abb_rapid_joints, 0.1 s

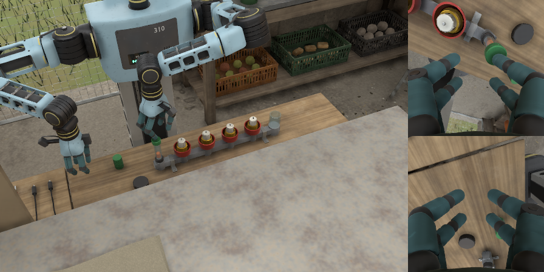R joints 93 91 -103 138 -97 84 63, 319 -308 891, 0 0 -100, -97 26 0, 28, tips 19 -22 131, 19 22 131, -19 22 131, -19 -22 131. L joints 108 8 -101 110 -76 76 35, 318 -56 949, 1 -1 -100, 44 -90 1, 39, tips 18 28 130, 19 -28 131, -19 -27 131, -19 27 131. Torso joints 665. Base. Camera 1196 -219 1783, -67 24 -70, 37 93 -3
T_ROB_R: MoveAbsJ [93.0,91.1,-102.6,138.4,-97.4,83.5,62.7], vmax, fine, tool0;
T_ROB_R: g_MoveTo 27.8;
T_ROB_R: Set_thumb [18.8,-21.7,131.2];
T_ROB_R: Set_index [18.6,22.3,131.4];
T_ROB_R: Set_middle [-18.6,21.9,131.0];
T_ROB_R: Set_ring [-18.6,-21.6,131.4];
T_ROB_L: MoveAbsJ [107.8,7.9,-100.6,110.0,-76.4,76.1,34.9], vmax, fine, tool0;
T_ROB_L: g_MoveTo 39.3;
T_ROB_L: Set_thumb [18.2,28.0,130.4];
T_ROB_L: Set_index [18.6,-27.5,131.4];
T_ROB_L: Set_middle [-18.6,-27.1,131.2];
T_ROB_L: Set_ring [-18.6,27.4,131.2];
Set_torso [665.4];
Set_base [0.0,0.0,0.0];

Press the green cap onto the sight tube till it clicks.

T_ROB_R: MoveAbsJ [93.1,90.8,-102.6,138.1,-97.2,83.6,62.6], vmax, fine, tool0;
T_ROB_R: g_MoveTo 28.2;
T_ROB_R: Set_thumb [18.8,-21.3,130.5];
T_ROB_R: Set_index [18.6,22.2,131.4];
T_ROB_R: Set_middle [-18.6,22.4,130.6];
T_ROB_R: Set_ring [-18.6,-21.5,131.5];
T_ROB_L: MoveAbsJ [106.5,7.3,-102.1,109.4,-77.3,75.3,34.6], vmax, fine, tool0;
T_ROB_L: g_MoveTo 38.4;
T_ROB_L: Set_thumb [19.2,27.0,131.3];
T_ROB_L: Set_index [18.6,-27.2,131.4];
T_ROB_L: Set_middle [-18.6,-27.5,131.5];
T_ROB_L: Set_ring [-18.6,27.7,131.2];
Set_torso [664.6];
